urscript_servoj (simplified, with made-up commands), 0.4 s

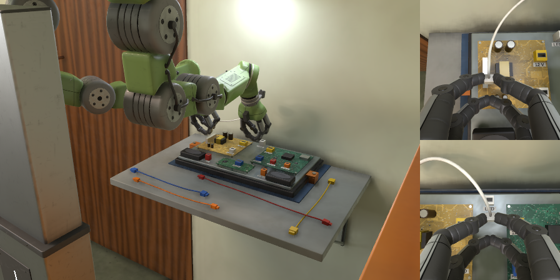R joints -8 5 66 23 23 -84 118, 668 -124 96, 38 3 -92, 7 -100 0, 6, tips 18 -10 145, 18 13 146, -18 4 145, -18 -4 145. L joints -21 -10 66 45 18 -93 140, 600 39 105, 43 1 -90, 1 -100 0, 6, tips 18 9 145, 18 -13 145, -18 -4 145, -18 4 145. Torso joints 827. Base. Camera -490 -776 618, 74 55 -38, 59 -81 0
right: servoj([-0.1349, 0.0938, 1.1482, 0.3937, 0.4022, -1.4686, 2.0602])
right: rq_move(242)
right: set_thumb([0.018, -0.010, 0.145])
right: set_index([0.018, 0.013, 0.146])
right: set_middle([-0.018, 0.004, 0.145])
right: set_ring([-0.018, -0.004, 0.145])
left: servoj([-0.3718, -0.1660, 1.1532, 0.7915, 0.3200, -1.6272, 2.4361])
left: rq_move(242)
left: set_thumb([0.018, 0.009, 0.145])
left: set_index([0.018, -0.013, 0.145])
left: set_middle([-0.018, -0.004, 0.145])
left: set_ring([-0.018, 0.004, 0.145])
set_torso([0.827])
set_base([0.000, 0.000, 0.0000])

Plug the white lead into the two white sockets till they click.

right: servoj([-0.1436, 0.0451, 1.1420, 0.4385, 0.3537, -1.3841, 2.0595])
right: rq_move(255)
right: set_thumb([0.019, 0.029, 0.115])
right: set_index([0.018, -0.042, 0.093])
right: set_middle([-0.018, -0.045, 0.092])
right: set_ring([-0.018, 0.044, 0.093])
left: servoj([-0.3831, -0.1509, 1.1397, 0.7757, 0.2895, -1.6193, 2.4935])
left: rq_move(255)
left: set_thumb([0.018, -0.030, 0.115])
left: set_index([0.018, 0.041, 0.092])
left: set_middle([-0.018, 0.044, 0.093])
left: set_ring([-0.018, -0.044, 0.093])
set_base([0.000, 0.000, 0.0001])
